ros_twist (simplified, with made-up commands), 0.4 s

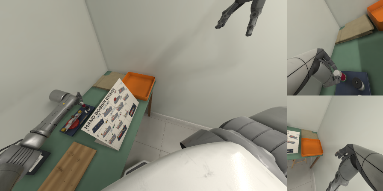R 384 -584 615, 0 0 -100, 100 0 0, 104, tips 9 -10 133, 25 112 135, 7 113 135, -11 113 131. L 797 219 82, 0 0 -100, -98 19 0, 11, tips 15 -31 134, 17 -68 136, 7 -49 68, -11 -46 60. Base. Camera 125 -37 735, 59 -29 -76, -45 -90 0

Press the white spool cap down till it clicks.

right_twist: {linear: {x: 0.000, y: 0.000, z: 0.000}, angular: {x: 0.00, y: 0.00, z: 0.00}}
right_gripper: {position: 0.104}
right_thumb: {thumb_x: 0.000, thumb_y: 0.000, thumb_z: 0.000}
right_index: {index_x: 0.000, index_y: 0.000, index_z: 0.000}
right_middle: {middle_x: 0.000, middle_y: 0.000, middle_z: 0.000}
right_ring: {ring_x: 0.000, ring_y: 0.000, ring_z: 0.000}
left_twist: {linear: {x: -0.002, y: 0.001, z: 0.022}, angular: {x: 0.00, y: 0.00, z: 0.00}}
left_gripper: {position: 0.017}
left_thumb: {thumb_x: -0.003, thumb_y: 0.010, thumb_z: 0.000}
left_index: {index_x: -0.003, index_y: -0.012, index_z: 0.000}
left_middle: {middle_x: 0.000, middle_y: -0.001, middle_z: 0.003}
left_ring: {ring_x: 0.000, ring_y: 0.002, ring_z: 0.007}
cmd_vel: {linear: {x: 0.000, y: 0.000}, angular: {z: 0.000}}
